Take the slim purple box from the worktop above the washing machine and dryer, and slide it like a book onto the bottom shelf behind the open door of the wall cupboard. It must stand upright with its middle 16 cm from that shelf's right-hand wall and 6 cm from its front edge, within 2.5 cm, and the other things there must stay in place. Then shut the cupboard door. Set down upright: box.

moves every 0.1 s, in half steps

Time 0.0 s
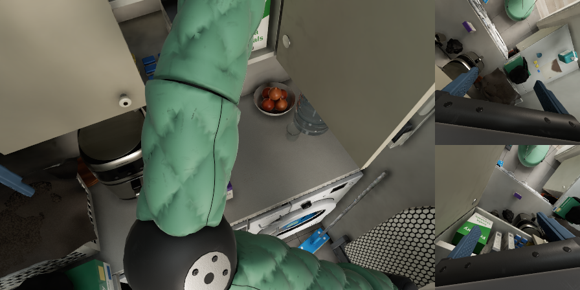C559 R516573368500600500461500408110e486577262 L429578267500600500461500408110e466559152

R503500497 L503500497
R499528490497496497500e489508491
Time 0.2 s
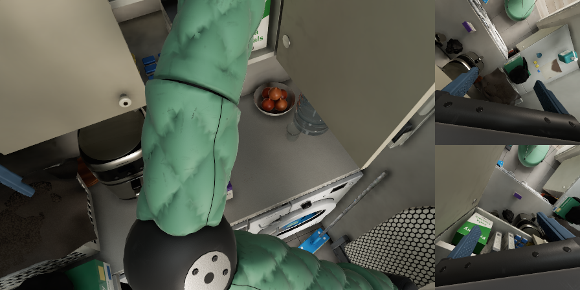C559 R516574368500600500461500408110e486577262 L429578267500600500461500408110e466559152

R494572481490488493500e463534486
R490604474486482487500e435564492
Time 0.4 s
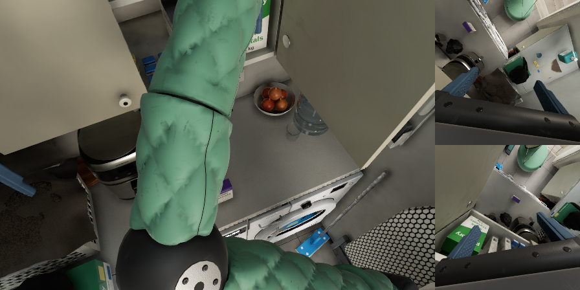C559 R516583366503600495466497406110e484580260 L429578267500600500461500408110e466559152

R491614478485482486500e423582500
R494612481487484483500e422588504
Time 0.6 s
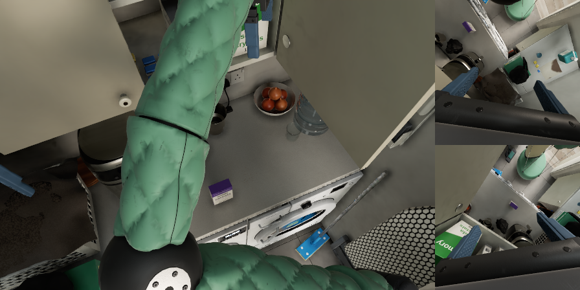C559 R514592365508599492471495405110e476588259 L429578267500600500461500408110e466559152

R503614482487484483500e428588504 L503500497
R510610485489486482500e435590505
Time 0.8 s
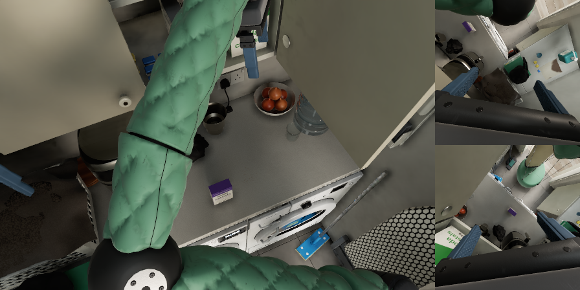C559 R515607363516598487477491403110e468596260 L429578267500600500461500408110e466558152

R515610487492488481500e437596504
R517606493494490481500e442596507
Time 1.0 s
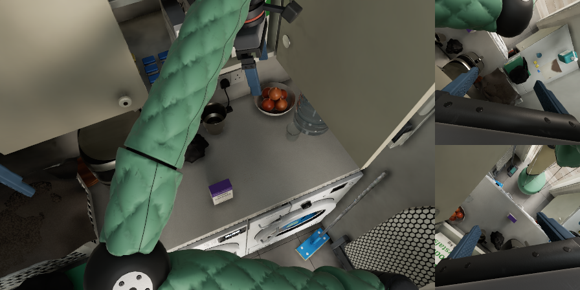C559 R516618362523596486480490402110e462606260 L429578267500600500461500408110e466559152

R520610498496492478500e449592503
R524608503500494477500e458582498
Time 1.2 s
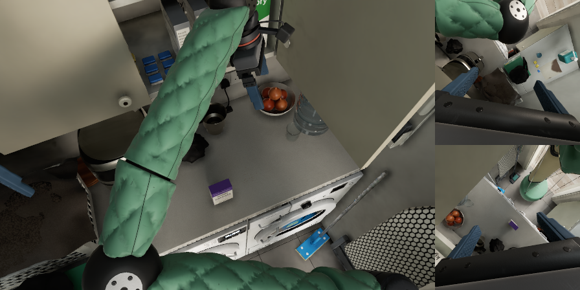C559 R518630362531594485482490402110e457615260 L429578267500600500461500408110e466559152

R529596506502494477500e463576496
R531590508504494478500e457602510
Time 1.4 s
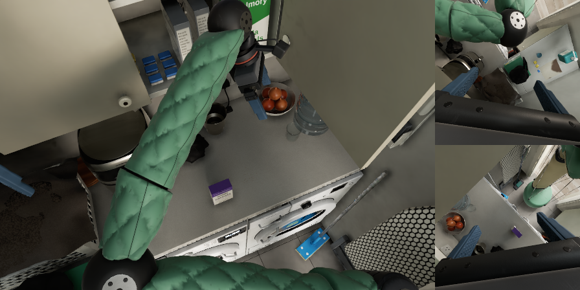C559 R521640363539591486484492402110e453623260 L429578267500600500461500408110e466559152

R532584511506496477500e456620521
R536586515508496477500
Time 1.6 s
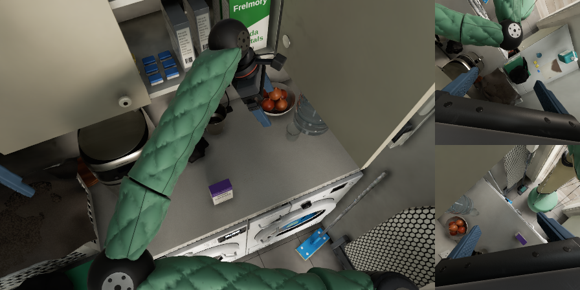C559 R524649365547588489485496401110e449635262 L429578267500600500461500408110e466559152

R542588521511496474500
R548590523515496473500e476604505
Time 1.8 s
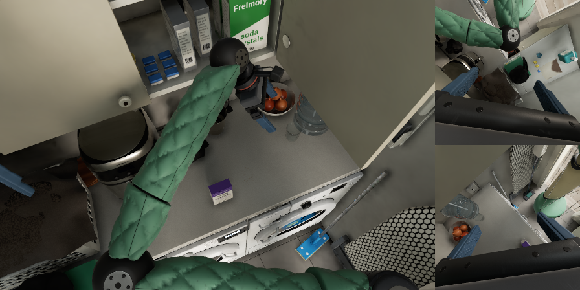C559 R529659367555583493486501401110e446645263 L429578267500600500461500408110e466558152

R553592530518496470500e479612506
R554586534522496469500e483618505
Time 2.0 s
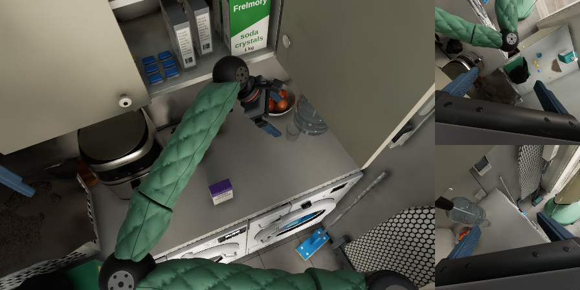C559 R534668371564577500488509401110e443656264 L429578267500600500461500408110e466559152

R555582538523494466500e487624504
R553576539524494468500
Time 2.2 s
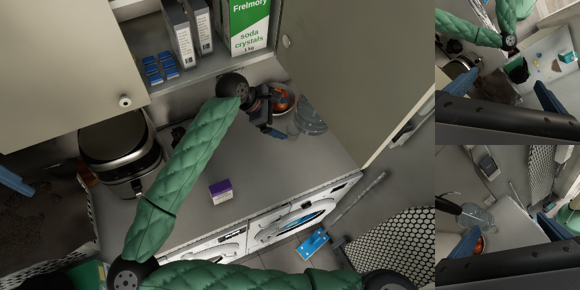C559 R540676375572569507492519402110e442669265 L429578267500600500461500408110e466559152

R549566538525492470500
R547560538526492469500
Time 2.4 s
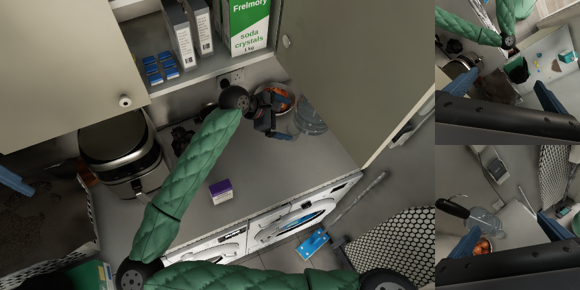C559 R545683379579559515497528404110e442681266 L429578267500600500461500408110e466558152

R544552537527490471500
R540550538527490471500
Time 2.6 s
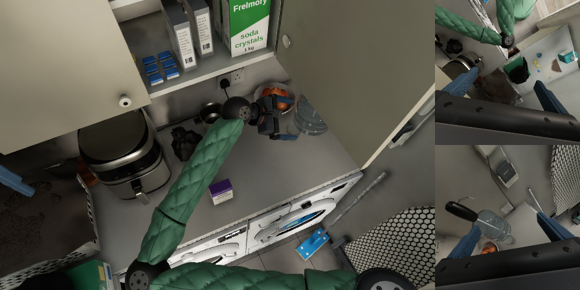C559 R549688383584549523503537407110e443694266 L429578267500600500461500408110e466558152

R538546539525488472500e521620500
R534540538525488470500e527618498
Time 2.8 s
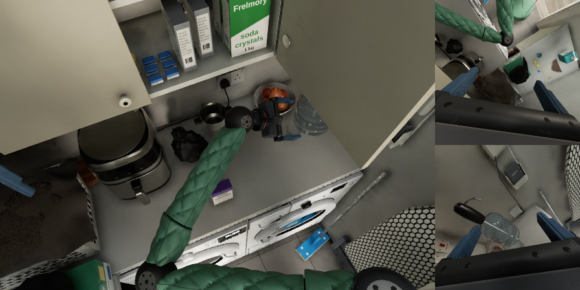C559 R553693387588538530511544411110e445706267 L429578267500600500461500408110e466558152

R531534535525486472500
R527534534525486472500
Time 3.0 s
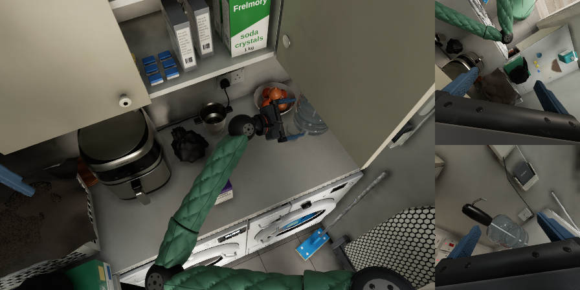C559 R556697391589525537521551416110e448718266 L429578267500600500461500408110e466558152

R522528533525486472500
R518526534525484470500
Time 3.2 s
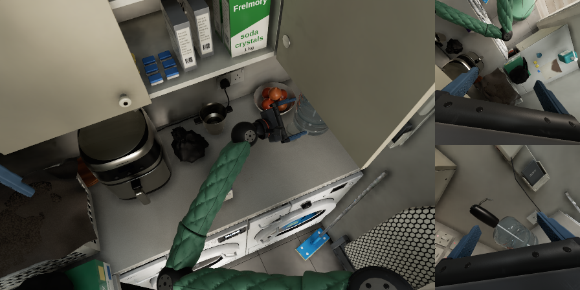C559 R557699394590515542528554421110e453731266 L429578267500600500461500408110e466558152

R513522532523482472500
R510522528521482473500
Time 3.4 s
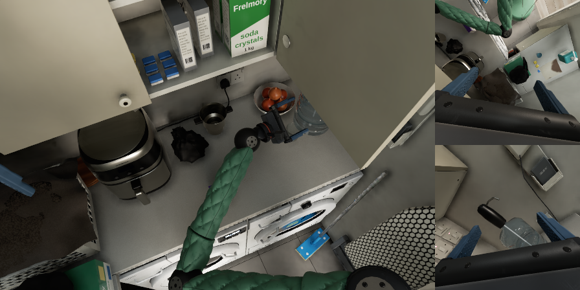C559 R559701398588502548538557428110e459744266 L429578267500600500461500408110e466558152

R505518526521482471500
R501516525521480471500
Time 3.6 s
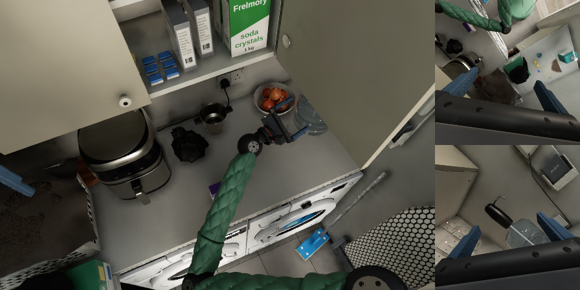C559 R559704401583487554551558436110e467757265 L429578267500600500461500408110e466558152

R496514522519480472500
R490514522519478472500
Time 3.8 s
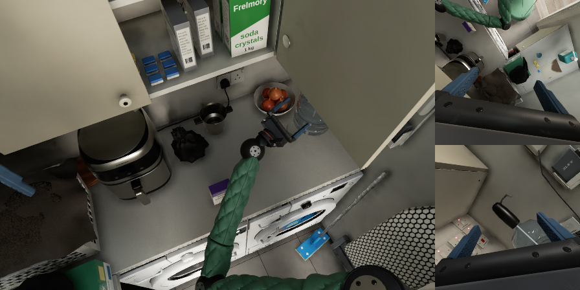C559 R558705404576474559562556445110e477768264 L429578267500600500461500408110e466558152

R485512519519476472500
R480508516517476472500
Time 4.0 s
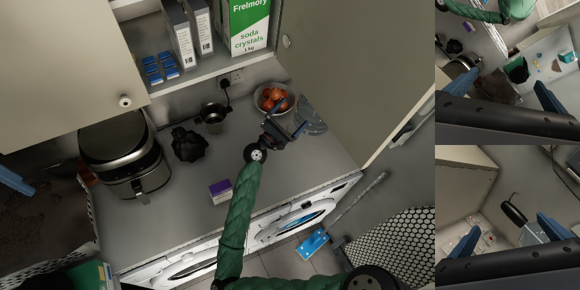C559 R556706406568463563571553454110e488780263 L429578267500600500461500408110e466558152

R484506511512482478500
hold
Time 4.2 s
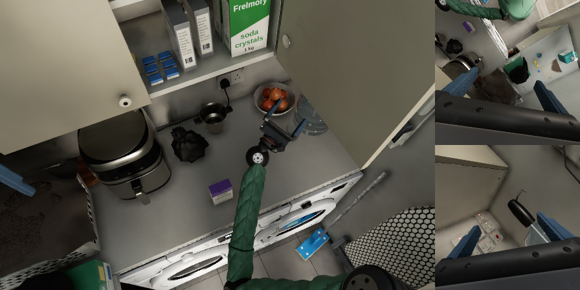C559 R555707407562457566577549460110e500789262 L429578267500600500461500408110e466559152

hold
hold
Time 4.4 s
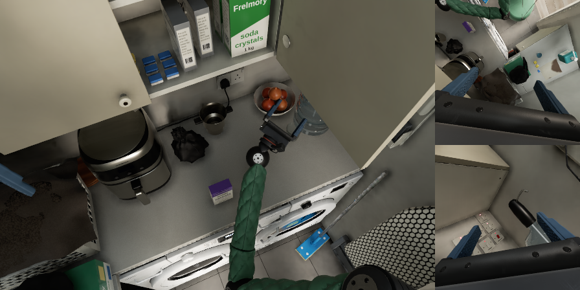C559 R554707407561456566577549460110e501790262 L429578267500600500461500408110e466558152

R501498498
hold
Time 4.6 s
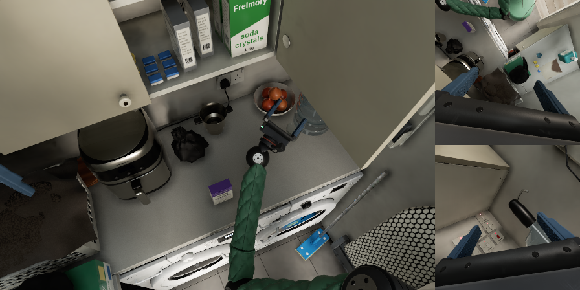C559 R554707407561456566577549460110e501790262 L429578267500600500461500408110e466559152

R503498497
R505498494
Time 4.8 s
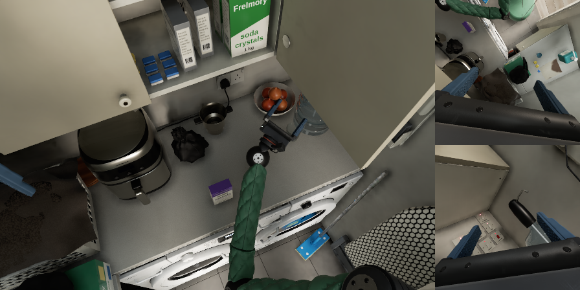C559 R555707407562456566577549460110e501790262 L429578267500600500461500408110e466559152

hold
hold
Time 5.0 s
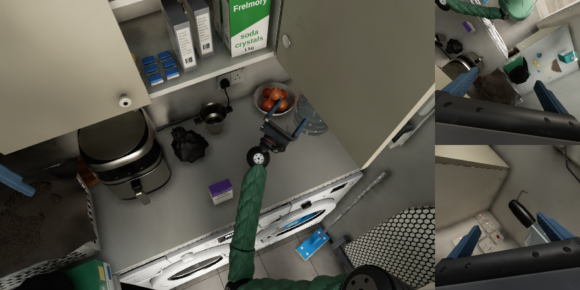C559 R555707407562456566577549460110e501790262 L429578267500600500461500408110e466559152

R500500500501498498500
R490510517507492488500
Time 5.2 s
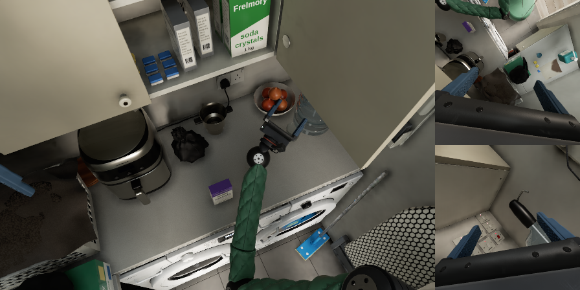C559 R554707408560455566579548461110e502790262 L429578267500600500461500408110e466559152

R480522531512486478500e628572523
R471526529514484469500e663582523
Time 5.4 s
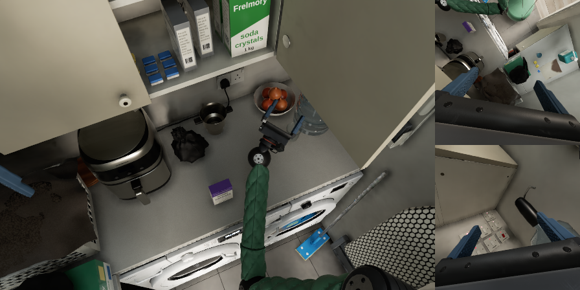C559 R552709412552446567585542468110e514797265 L429578267500600500461500408110e466559152

R462518513515488464500e662566519
R453514497512490463500e654552513
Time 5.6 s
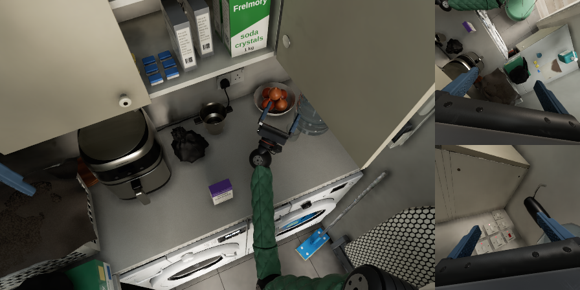C559 R547711413542437565591532473110e531805266 L429578267500600500461500408110e466559152

R448512486510492464500e636538508
R446510480508494462500e618528505
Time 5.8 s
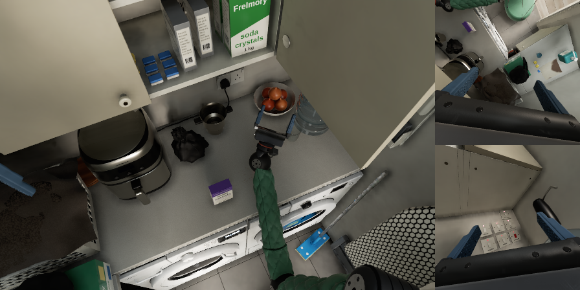C559 R541712411531430564595521476110e545809267 L429578267500600500461500408110e466559152

R446508478505494459500e605520503
R445508476501496460500
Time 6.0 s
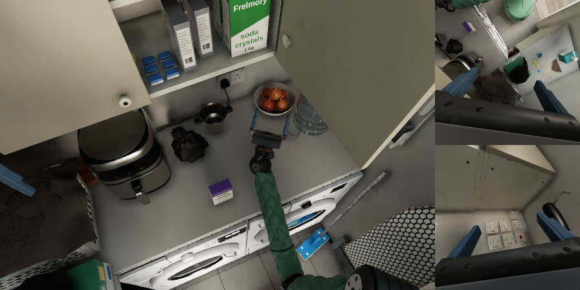C559 R536713409520426564597507478110e555811267 L429578268500600500461500408110e466559152

R445508475499496461500
R444508473495494462500
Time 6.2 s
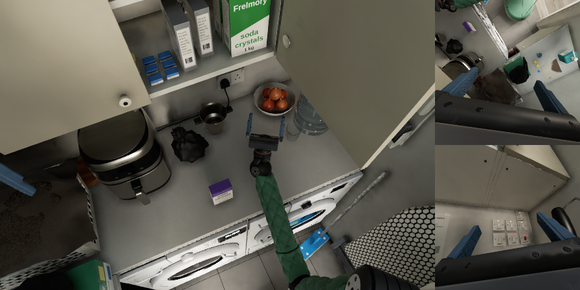C559 R530714407508425565598493479110e562812266 L429578268500600500461500408110e466559152

R447508474491492461500
R451510475487490464500
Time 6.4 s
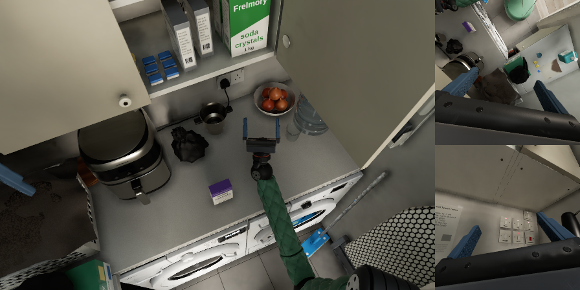C559 R524715405496427569596479483110e567812264 L429578267500600500461500408110e466559152

R453512476484488465500
R459514481481488470500
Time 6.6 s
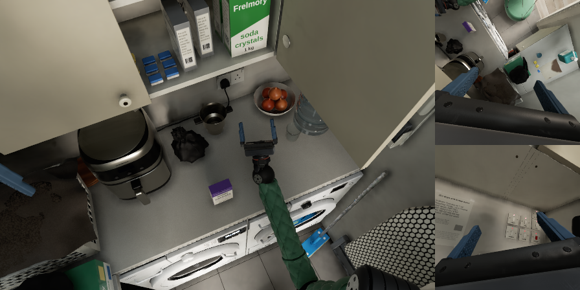C559 R519717403485433573594467489110e570813261 L429578267500600500461500408110e466559152

R462516484477486471500
R467518487476482476500
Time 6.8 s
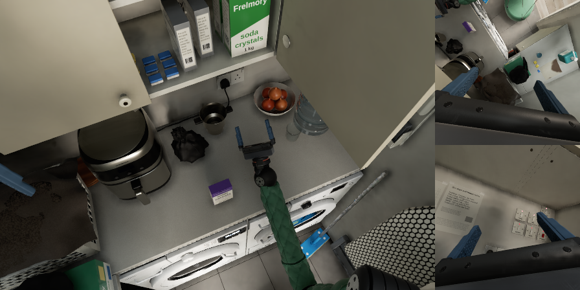C559 R515719401475441577590457497110e568813257 L429578267500600500461500408110e466559152

R473518487475480478500
R478520490474478483500
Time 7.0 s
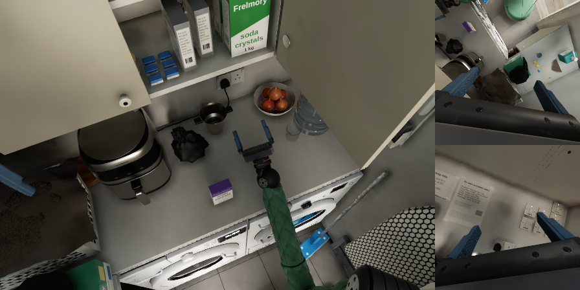C559 R513720401468448579588452505110e566813255 L429578267500600500461500408110e466559152

R483522490473476485500e484498494
R485524492473476487500e499500504
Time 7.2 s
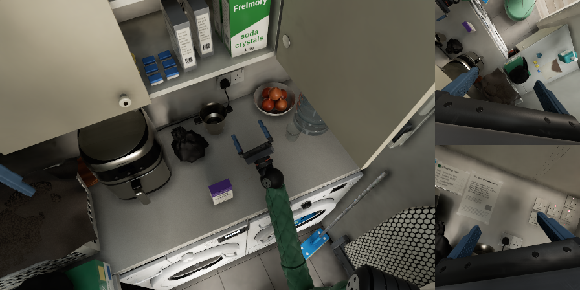C559 R510723400456461581583448520110e564813254 L429578267500600500461500408110e466559152

R489524491473474487500
R491526490474472489500
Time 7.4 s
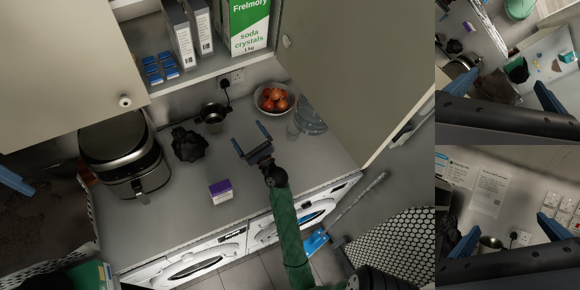C559 R509726399446471579578447533110e566813255 L429578267500600500461500408110e466559152

R493526490472472491500
R495526489475472493500
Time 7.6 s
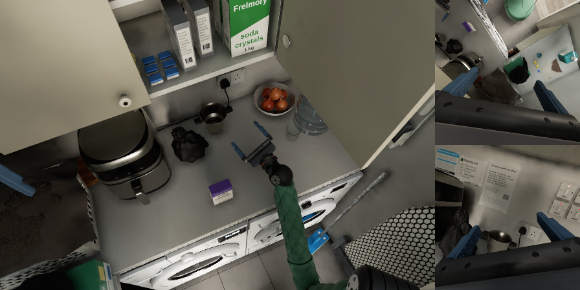C559 R508729398438480576573449546110e570813258 L429578267500600500461500408110e466559152

R494528487475472493500
R498530486477470494500
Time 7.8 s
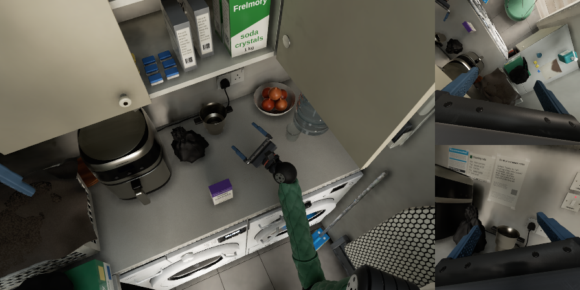C559 R507732397430489570566452558110e575813261 L429578267500600500461500408110e466559152

R497530484477468494500
R499530484478468496500
